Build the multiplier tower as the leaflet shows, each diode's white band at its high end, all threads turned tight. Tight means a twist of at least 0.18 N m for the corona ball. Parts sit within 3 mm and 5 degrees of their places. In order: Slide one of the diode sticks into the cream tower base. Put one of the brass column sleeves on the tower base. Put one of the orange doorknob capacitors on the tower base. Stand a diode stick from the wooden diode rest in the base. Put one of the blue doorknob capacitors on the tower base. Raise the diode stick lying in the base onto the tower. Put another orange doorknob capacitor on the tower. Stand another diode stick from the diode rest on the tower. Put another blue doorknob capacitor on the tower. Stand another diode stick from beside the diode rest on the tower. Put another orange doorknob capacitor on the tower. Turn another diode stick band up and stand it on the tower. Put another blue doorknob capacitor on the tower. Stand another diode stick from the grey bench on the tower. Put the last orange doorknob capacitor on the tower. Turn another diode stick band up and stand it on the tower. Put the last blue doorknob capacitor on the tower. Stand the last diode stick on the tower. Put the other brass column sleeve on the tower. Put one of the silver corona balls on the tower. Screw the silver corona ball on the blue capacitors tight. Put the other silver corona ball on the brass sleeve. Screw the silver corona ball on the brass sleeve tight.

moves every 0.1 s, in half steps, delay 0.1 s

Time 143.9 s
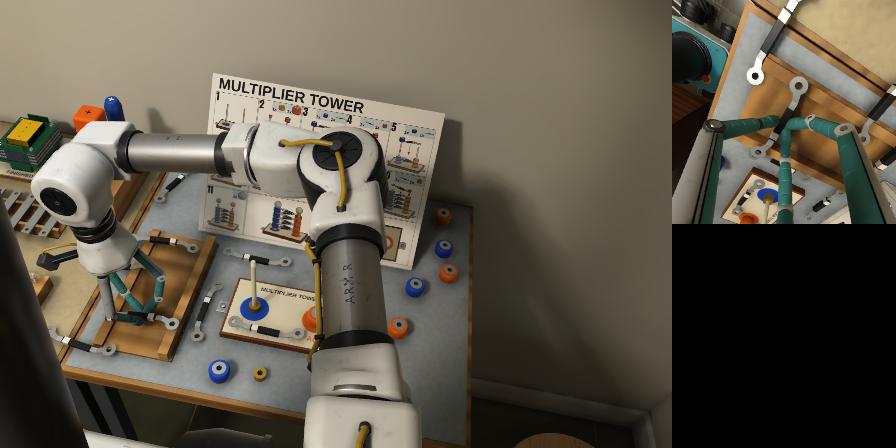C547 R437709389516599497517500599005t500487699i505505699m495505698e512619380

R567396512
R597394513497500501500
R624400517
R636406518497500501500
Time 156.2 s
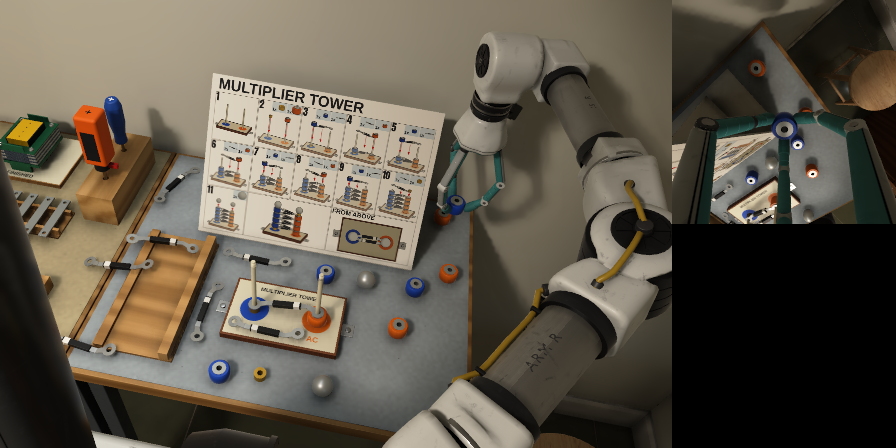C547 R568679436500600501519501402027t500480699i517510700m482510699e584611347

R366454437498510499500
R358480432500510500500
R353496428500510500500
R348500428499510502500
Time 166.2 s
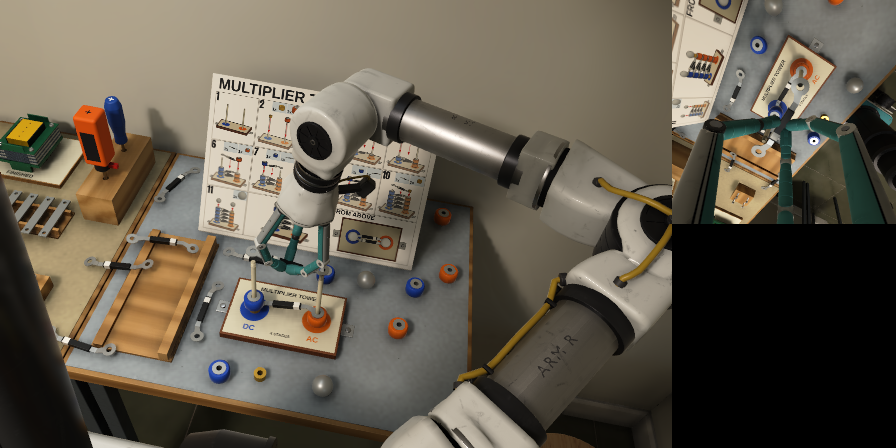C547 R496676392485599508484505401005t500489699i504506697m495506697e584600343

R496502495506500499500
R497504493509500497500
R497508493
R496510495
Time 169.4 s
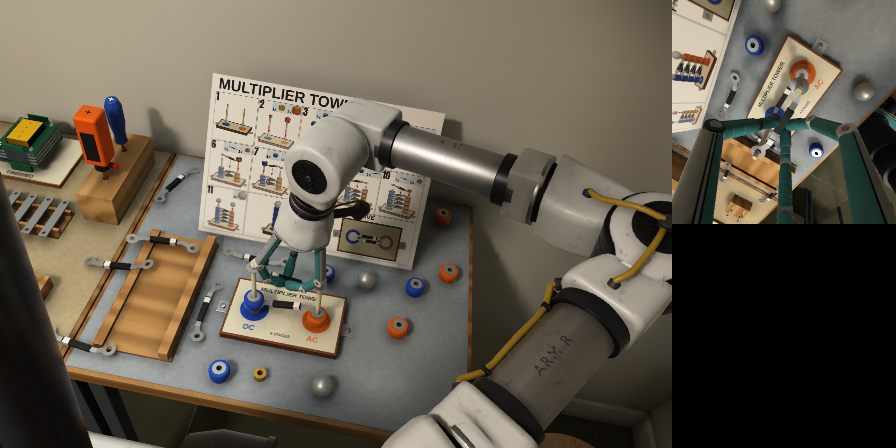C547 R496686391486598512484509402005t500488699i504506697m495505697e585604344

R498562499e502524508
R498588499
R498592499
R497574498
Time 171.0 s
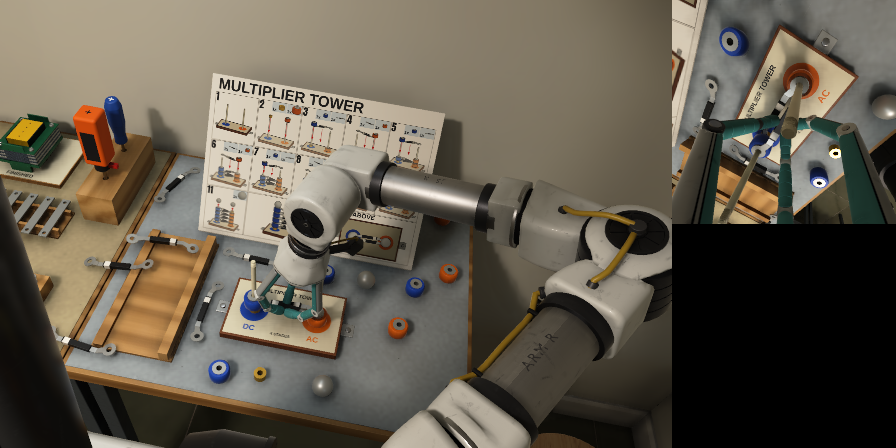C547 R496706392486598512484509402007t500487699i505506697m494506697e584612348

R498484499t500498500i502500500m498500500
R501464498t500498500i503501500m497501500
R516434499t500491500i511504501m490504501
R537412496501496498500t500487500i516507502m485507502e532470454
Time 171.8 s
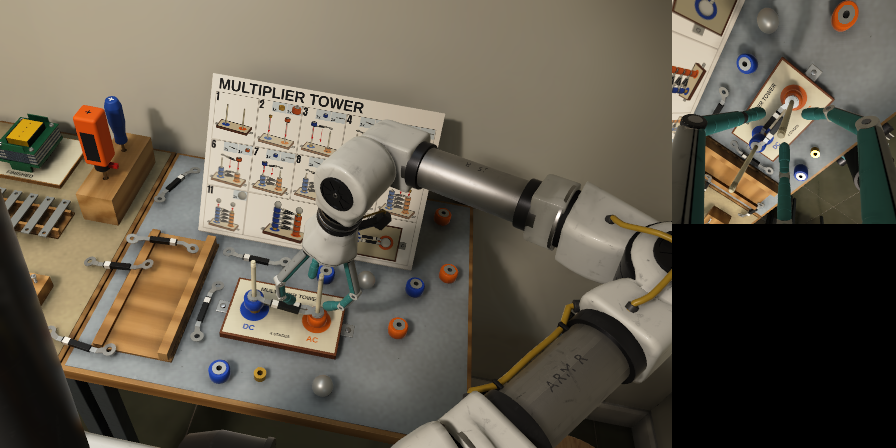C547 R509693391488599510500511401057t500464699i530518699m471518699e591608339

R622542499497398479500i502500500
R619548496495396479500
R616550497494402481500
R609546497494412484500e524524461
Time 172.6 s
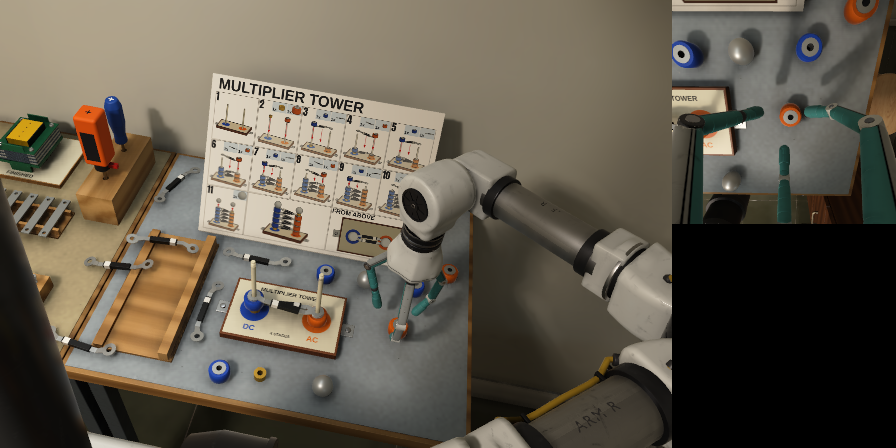C547 R544706390499600500579501438061t500463699i532518699m469519699e601617324

hold
hold
hold
R496510499t500502500i498499500m502498500
R496522502t500505500i496498500m503497500
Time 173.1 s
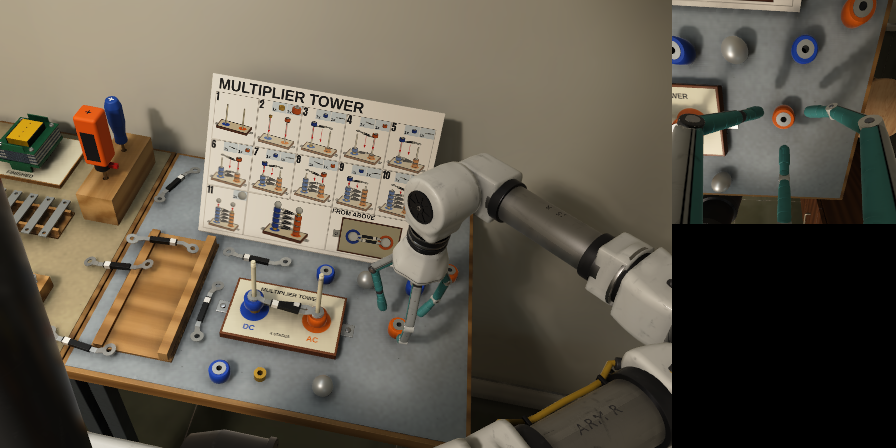C547 R545707390500600500580500440061t500463699i532518699m469519699e601617323

R497532501i496498500m504497500
R497532501t500505500i496498500m504498500
R497526501t500505500i496498500m504498500
R497518498t500505500i496497500m504498500
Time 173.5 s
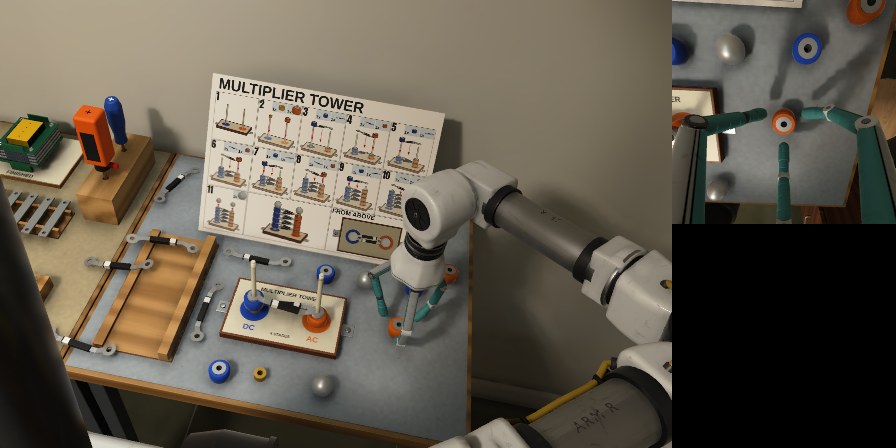C547 R545711391500600500580500440051t500469699i528516700m473516699e601619324

R498510499t500505500i496497500m504498500
Rt500505500i496498500m504498500
R498500499t500505500i495498500m503498500
Rt500504500i496498500m503498500
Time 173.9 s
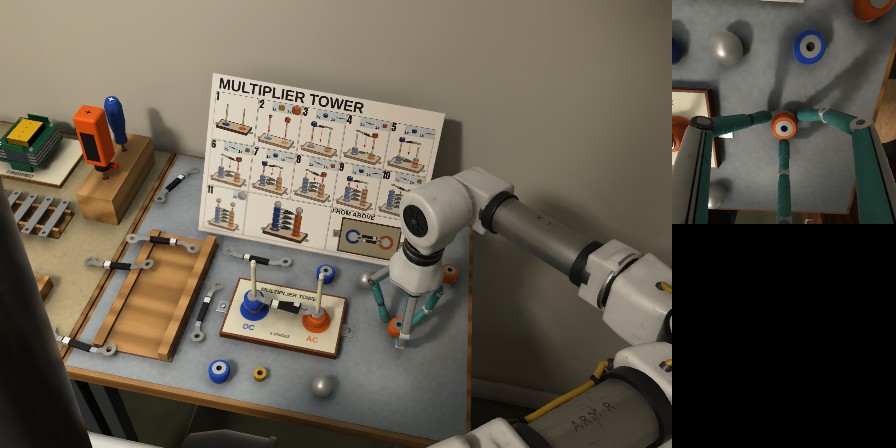C547 R545714391500600500580500440038t500476699i523513699m478513699e601620325

Rt500504500i496497500m503498500
Rt500505500i496497500m503498500
R497496498t500499500i499500500m503498500
R497484498t500502499i497498499m501499500
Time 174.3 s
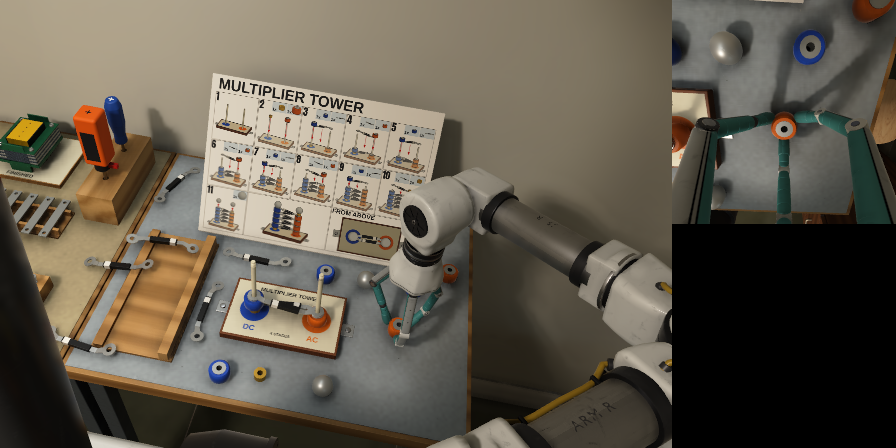C547 R545714391500600500580500440030t500480700i519511700m481511699e601620325

R497466498498496499500t500506498i492495497m507496498
R490434500500484500500t500509497i489494496m509495497
R481404499500468500500t500508498i490494497m510495497e498468496
R461384500500446500500t500508498i490494497m511494497e490456508
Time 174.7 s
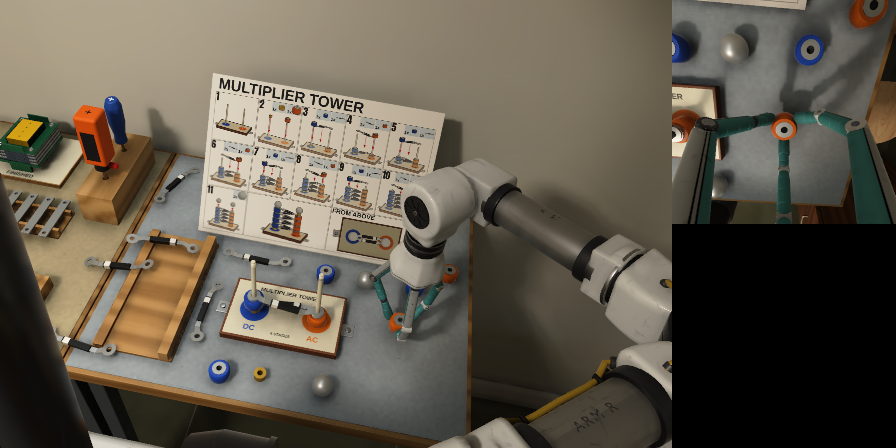C547 R545708391500600500583500444028t500481699i518510699m481511699e601619324

R442376499500428500500t500509498i489493496m512493496
R422382500498414499500t500510497i487492495m513492495
R407392502500406500500m514492495
R395404501500402500500e453454558
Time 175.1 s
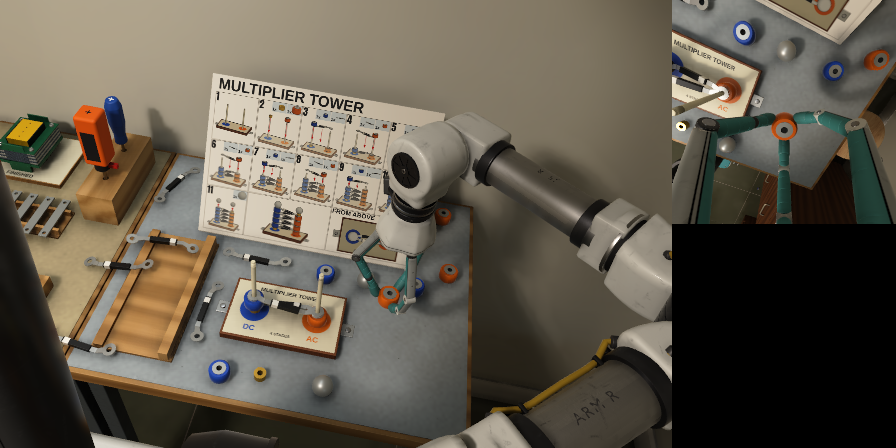C547 R536689391500600500598500480027t500481699i517510699m482511699e599612327

R387412503500402500500i487492496
R385422501500412500500
R391436500500424500500
R416466498500446500500
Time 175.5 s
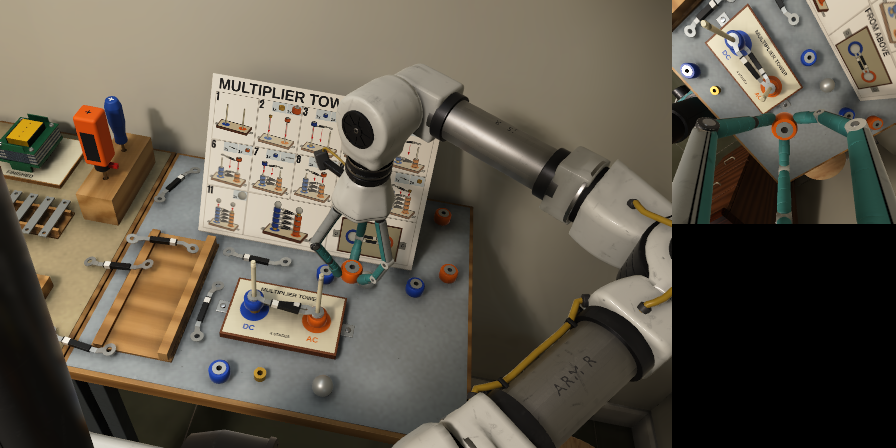C547 R518676392500600500595500531027t500481699i518510699m482511699e590604337

R445494499500464500500
R474510499
R488512499
hold
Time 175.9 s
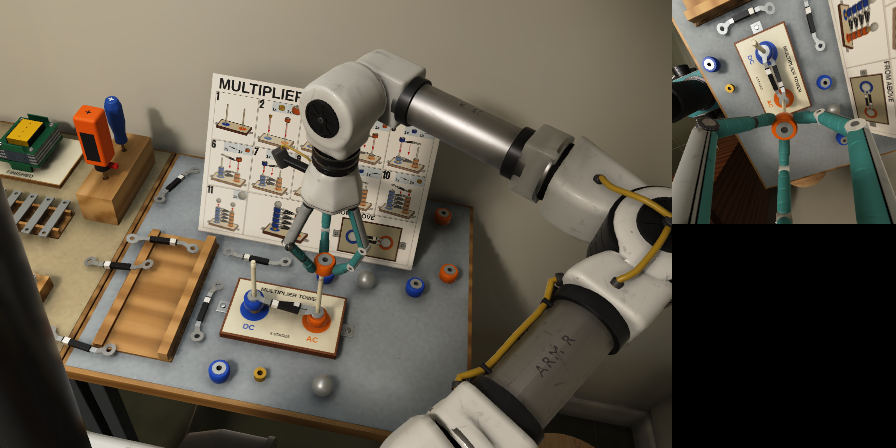C547 R510674392500600500587500550027t500482699i518510699m482511699e584602344

hold
hold
Ri486493496m514491495
hold
hold
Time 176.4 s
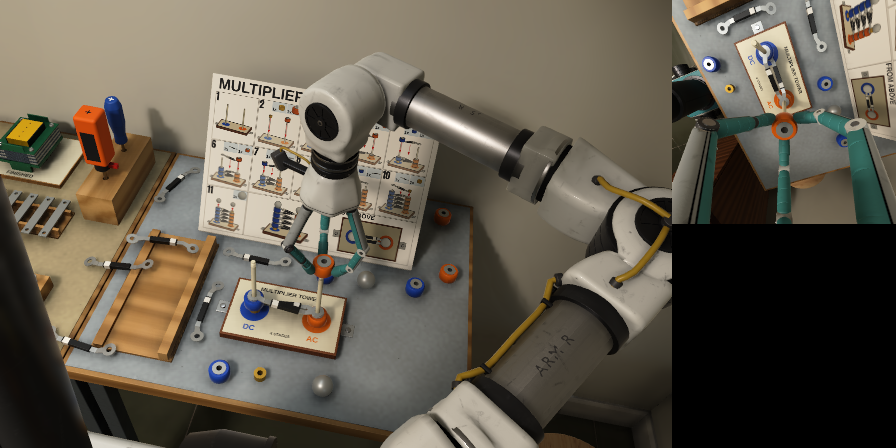C547 R509675392500600500586500550027t500482699i517510699m482511699e584603344

R497504498
R497510498
R497516498
R497520498
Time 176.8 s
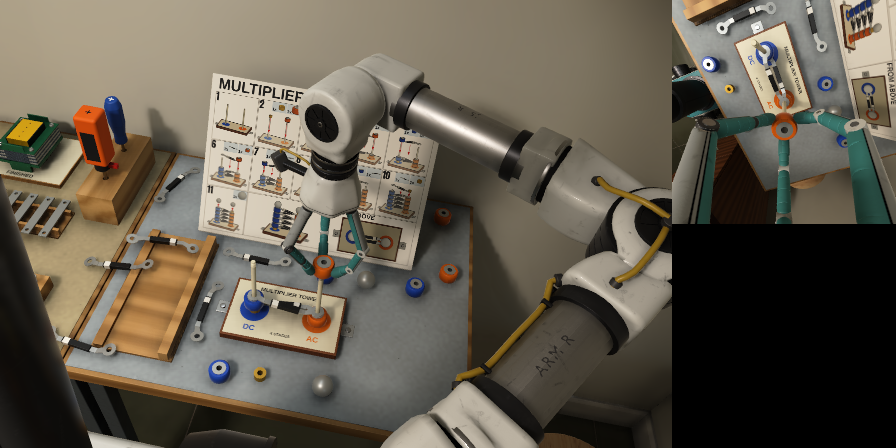C547 R509676392500600500586500550027t500481699i517510699m482511699e584603345

R497528498
R497542498e506518502
R498568499e505526503
R498592499t500508498i489494496m512492495
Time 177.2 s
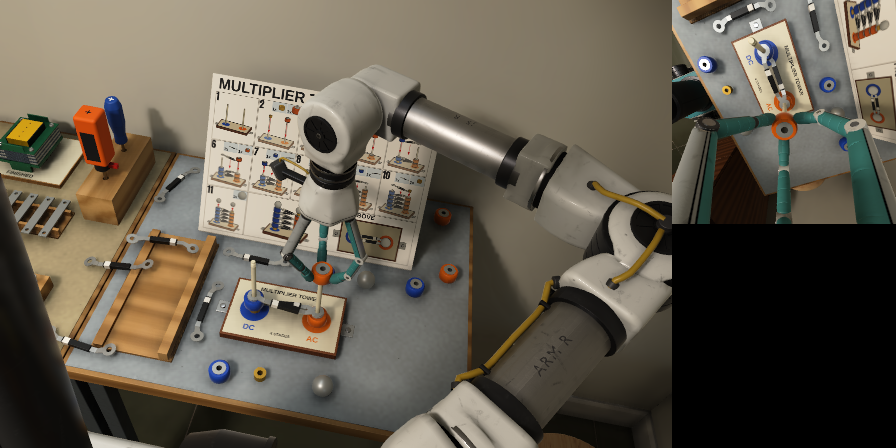C547 R509681392500600500586500550027t500481699i517510699m482511699e584605345

R498602499t500506499i491495497m510494496
R497600498
R497576498
R497552498
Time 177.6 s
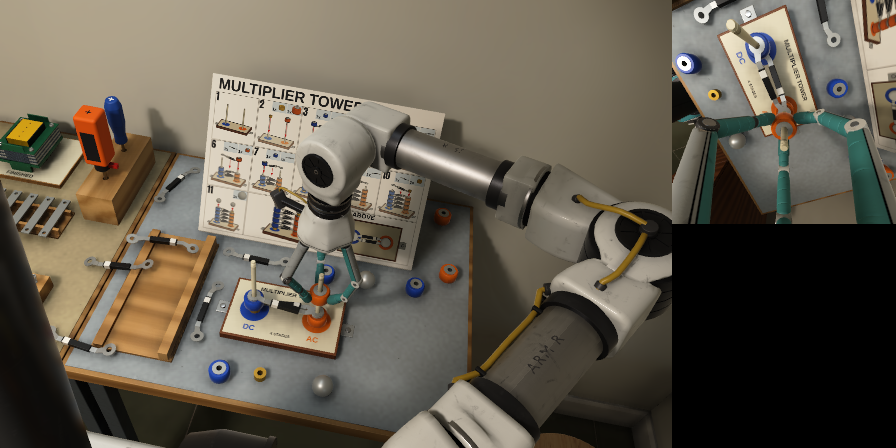C547 R509696392500600500587500550028t500481699i517510699m481510699e584611347

R497530498
R498518496
hold
hold
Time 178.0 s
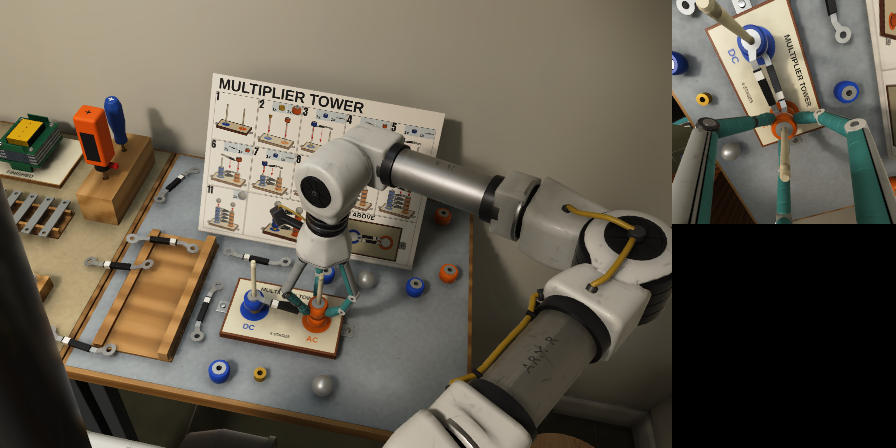C547 R509703392500600500586500550028t500481699i517510699m481510699e584615348

hold
R498500499t500505499i493496498m508495498
Rt500502499i498499499m502498499
Rt500499500i501500500m499500500
R498496499t500499500i501501500m499501500
R498484499t500498500i501501500m499501500
R498464499500498500500t500497500i502501500m498501500
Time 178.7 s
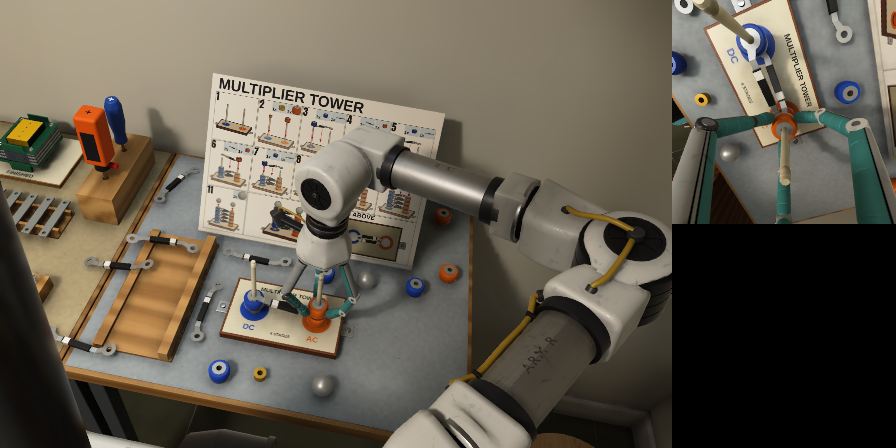C547 R509704392500600500586500550031t500480699i519511699m480511699e585615348

R497428498500494500500t500493500i505503500m495503500e503468488
R497392498499488502500m496502500e505454482
R497362498499480502500e505446479
R492346502501472503500t500499500e495442482
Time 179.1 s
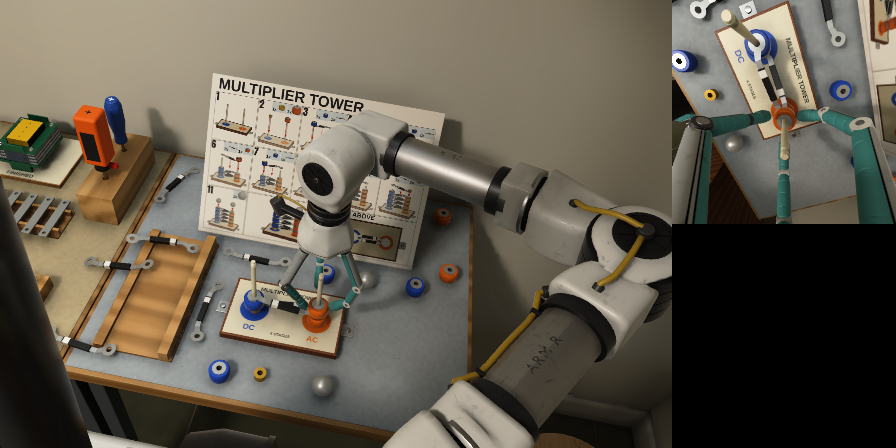C547 R509695392500600500585500553042t500473699i523514700m476514699e585611347

R468352515501464503500
R438376530501460503500
R406438549499456502500
R384498564502454501500
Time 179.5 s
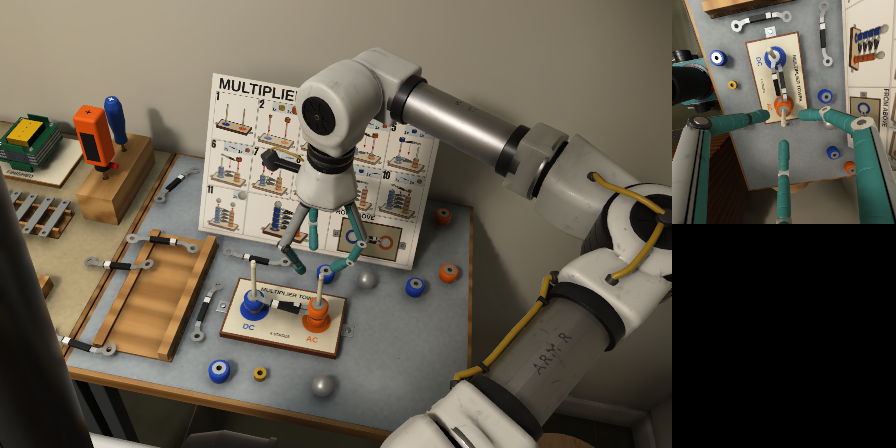C547 R506672394498600500574502567043t500472699i524514700m475514699e582602347

R372546570502452501500e398520593
R368568572503450502500e394536588
R369578571502450504500e391542581
R369582571504450505500
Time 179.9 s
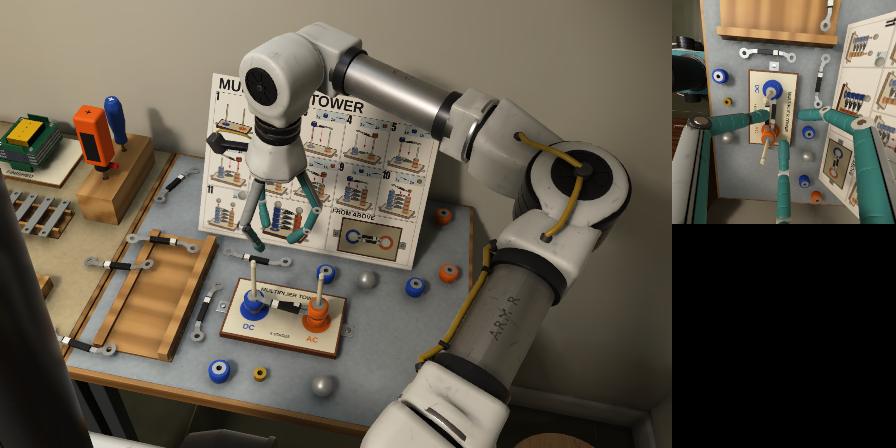C547 R487675405498600499555502584044t500472699i524514700m475514699e565603361

R371584572504452505500
R369584571505454503500
R369582571505456503500
R371582569505460503500
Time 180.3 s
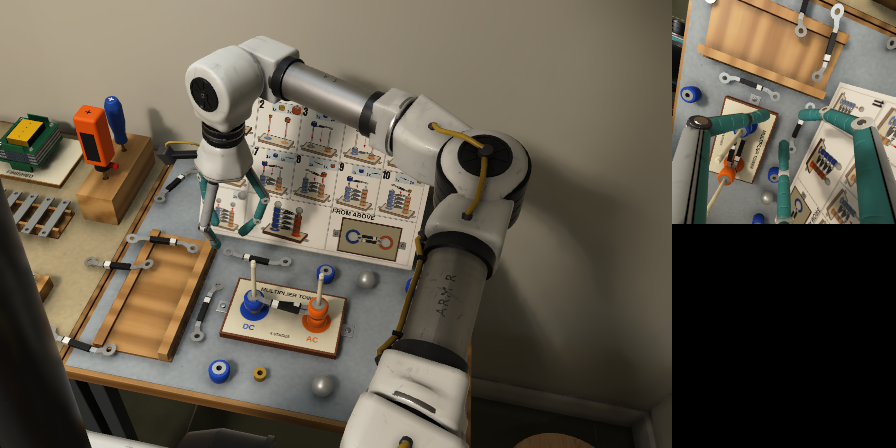C547 R466688417495600499530502595044t500472699i524514700m475514699e546611373

R377578566505464503500
R388572561505472503500
R411556548503480502500
R436538534503486502500
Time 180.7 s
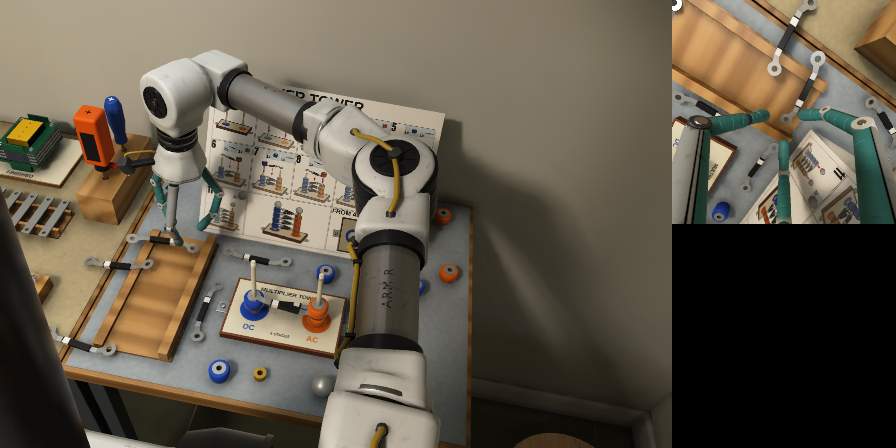C547 R446701428494600499509502600044t500472699i524514700m475514699e524621379

R463520518
hold
hold
hold
